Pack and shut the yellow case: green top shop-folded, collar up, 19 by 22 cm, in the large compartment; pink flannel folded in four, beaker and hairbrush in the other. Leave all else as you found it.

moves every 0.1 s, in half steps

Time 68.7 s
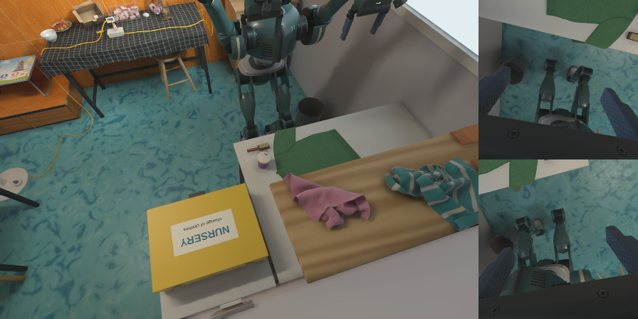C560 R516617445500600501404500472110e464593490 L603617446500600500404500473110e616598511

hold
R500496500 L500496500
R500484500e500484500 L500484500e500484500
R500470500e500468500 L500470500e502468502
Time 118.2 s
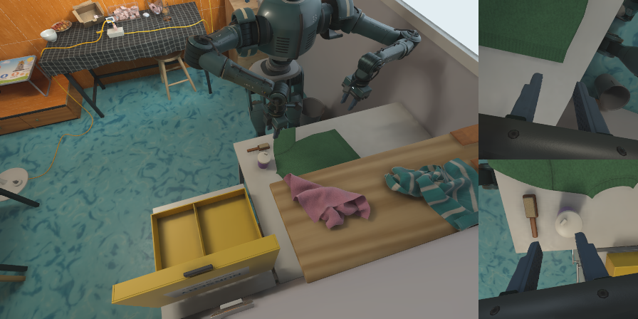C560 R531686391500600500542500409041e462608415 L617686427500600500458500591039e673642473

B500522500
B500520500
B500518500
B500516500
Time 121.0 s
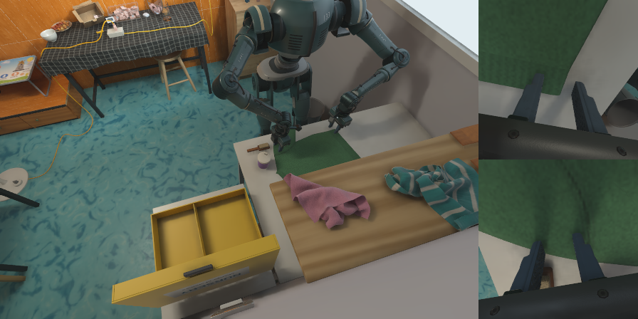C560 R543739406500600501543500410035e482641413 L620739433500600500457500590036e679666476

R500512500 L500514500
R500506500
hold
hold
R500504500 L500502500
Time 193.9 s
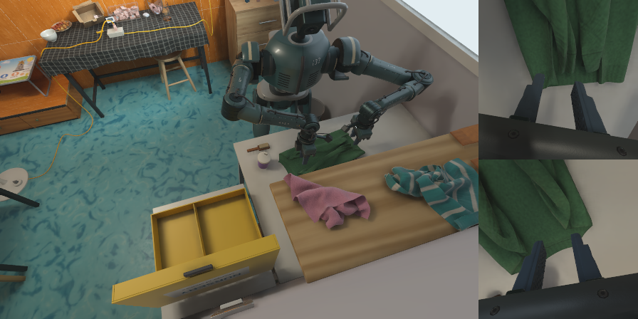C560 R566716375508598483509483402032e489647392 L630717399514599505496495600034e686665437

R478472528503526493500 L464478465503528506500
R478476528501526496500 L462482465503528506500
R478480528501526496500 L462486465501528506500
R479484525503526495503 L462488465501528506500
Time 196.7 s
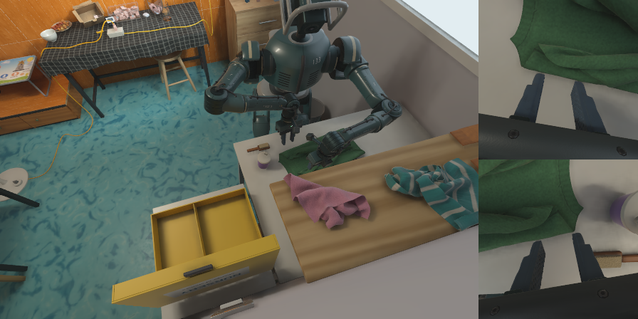C560 R550715397508598480409500459035e473645397 L574717364496599510591500541035e640669398

R482560488498500498503 L450556473498500498500
R485554492 L458550478
R487550492498500500500 L465546483
R491544493e498522500 L476542487498500500500
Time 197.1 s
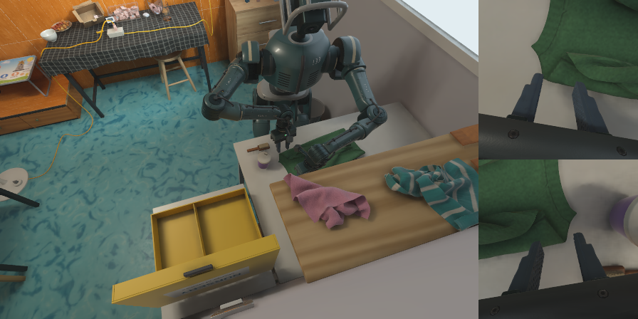C560 R547728395509597479409500459038e470653397 L564729359497600509591499541037e629673396

R495538497498500498500e500516500 L484538490e482510501
R498532498 L493532495498500500500
R498530500 L498528498
R500528500 L500528500
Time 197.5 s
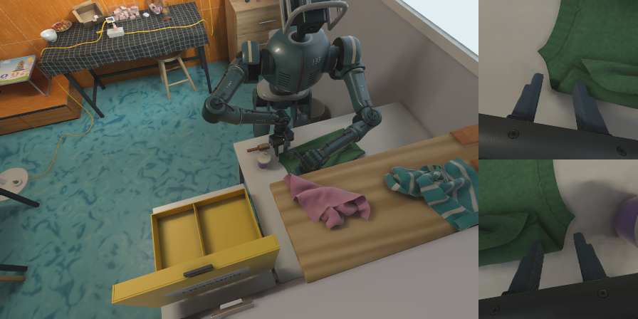C560 R546736394510597478409500459038e470657397 L562737358497600508591500541037e626676397

R500522500 L500522500
R500518500 L500518500
R500516500 L500516500
L500510500
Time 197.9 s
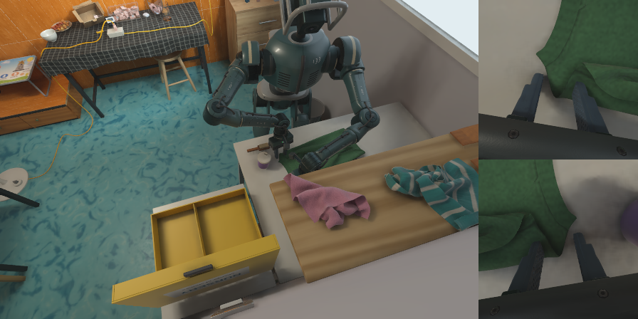C560 R546740394510597478409500459037e470660397 L562741358496600508591500541037e625678397

hold
hold
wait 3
R498504502500498502462 L500504500500500500463
hold
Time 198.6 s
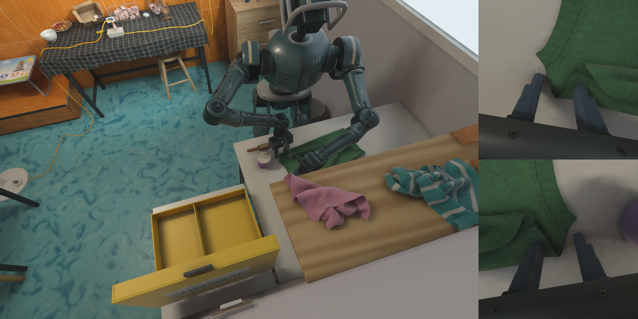C560 R546739394510597478409500459035e470660397 L562741358497600508591500541037e625678397

R500504500
hold
hold
hold
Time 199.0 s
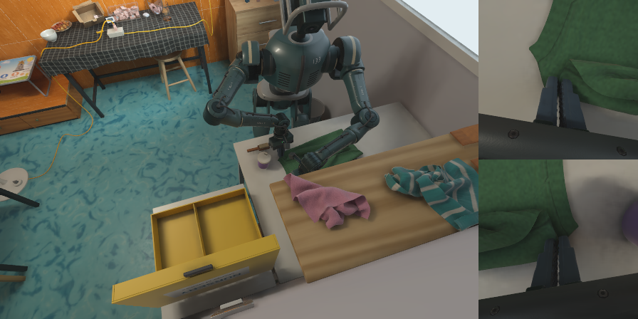C560 R546739394510597478409500459003e471660397 L562741358497600508591500541003e625678397

hold
hold
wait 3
R498496500 L502496502
R500488502 L502486502
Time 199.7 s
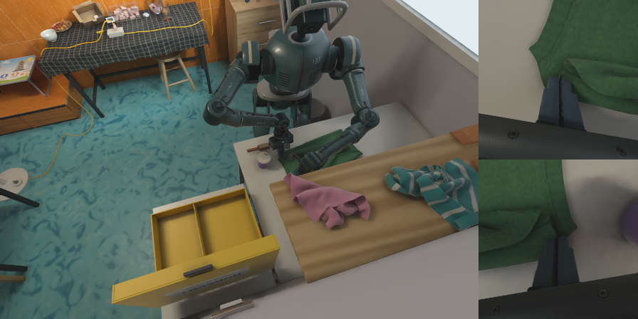C560 R546739394510597478409500459002e471660397 L562740358497600508591500541002e625678397

R502480502 L502480502
R502476502 L502476502
R500474500 L502472500
R500470498502500502500 L500468500
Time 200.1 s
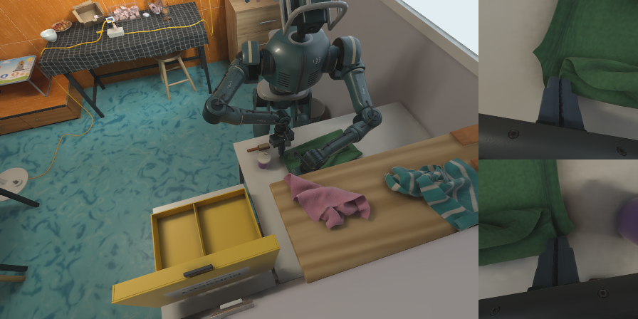C560 R546734394510597478409500459002e470657397 L563735358497600508591500541002e627676397

R500466500504500501500 L500466500
R500462500506500501500e498468502 L500464500
R500460500507500503500e502468502 L500460500
R502460500 L500460500
